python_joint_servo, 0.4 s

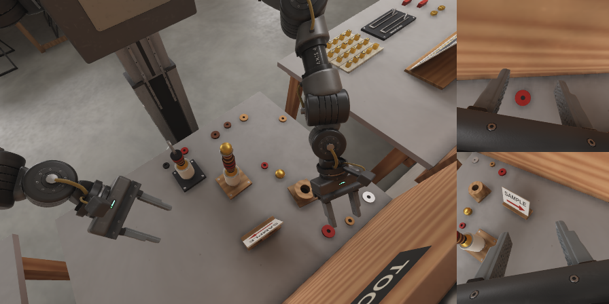R joints 83 54 -103 113 -28 -19 -87, 581 -223 292, 53 47 -70, 67 -75 0, 59. L joints 74 10 -116 43 -18 -11 -66, 803 152 164, 69 -17 -71, -25 -97 0, 59. Torso joints 852. Base. Camera 788 -123 756, -48 22 -85, 57 81 -11
right.servo_j([1.450, 0.951, -1.806, 1.964, -0.480, -0.324, -1.523])
right.gripper.move(0.059)
left.servo_j([1.294, 0.178, -2.017, 0.751, -0.314, -0.186, -1.154])
left.gripper.move(0.059)
torso.move(0.852)
base.move(0.000, 0.000, 0.000)

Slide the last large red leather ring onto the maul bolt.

right.servo_j([1.443, 0.951, -1.808, 1.964, -0.472, -0.328, -1.529])
left.servo_j([1.291, 0.175, -2.021, 0.744, -0.310, -0.182, -1.154])
torso.move(0.811)
